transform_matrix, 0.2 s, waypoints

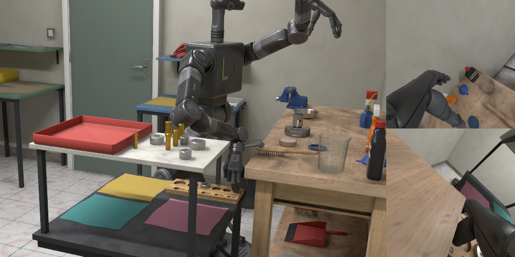R 302 -307 45, 1 -1 -100, 37 -93 1, 20, tips 16 28 124, 24 64 125, 6 62 125, -10 43 56, -22 42 51. L 504 -10 680, 0 0 -100, -100 0 0, 96, tips 15 12 123, 21 -106 124, 4 -106 125, -13 -107 122, -28 -104 102. Base. Camera 1168 -1948 767, -54 81 -25, 83 56 3
right matrix: 0.930 0.366 0.009 0.302 0.366 -0.930 -0.006 -0.307 0.007 0.009 -1.000 0.045; gripper: 0.020; thumb: 0.016 0.028 0.124; index: 0.024 0.064 0.125; middle: 0.006 0.062 0.125; ring: -0.010 0.043 0.056; little: -0.022 0.042 0.051
left matrix: 0.001 -1.000 -0.004 0.504 -1.000 -0.001 0.004 -0.010 -0.004 0.004 -1.000 0.680; gripper: 0.096; thumb: 0.015 0.012 0.123; index: 0.021 -0.106 0.124; middle: 0.004 -0.106 0.125; ring: -0.013 -0.107 0.122; little: -0.028 -0.104 0.102
base: 0.000 0.000 0.000

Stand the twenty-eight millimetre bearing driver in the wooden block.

right matrix: 0.930 0.366 0.010 0.301 0.366 -0.930 -0.005 -0.306 0.007 0.009 -1.000 0.045; gripper: 0.025; thumb: 0.015 0.025 0.124; index: 0.024 0.068 0.125; middle: 0.006 0.065 0.125
left matrix: 0.001 -1.000 -0.001 0.505 -1.000 -0.001 0.001 -0.010 -0.001 0.001 -1.000 0.680
base: -0.001 0.000 0.000
